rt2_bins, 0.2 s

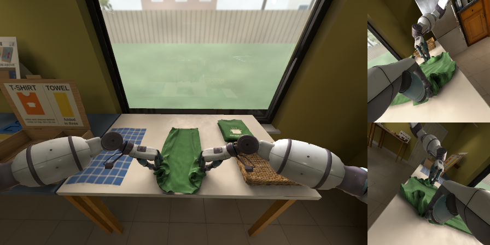R 614 -104 24, 4 26 -96, 16 95 27, 0, tips 19 52 153, 26 63 155, 6 60 154. L 620 142 24, 3 -26 -97, -13 96 -26, 0, tips 18 -48 153, 25 -64 155, 5 -61 155. Base. Head 0 35. Camera 232 0 582, 82 0 -57, 0 -100 0

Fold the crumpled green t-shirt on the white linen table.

0 128 128 128 128 128 128 255 128 128 128 128 128 128 128 128 128 128 128 128 128 128 128 255 128 128 128 128 128 128 128 128 128 128 128 128 128 128
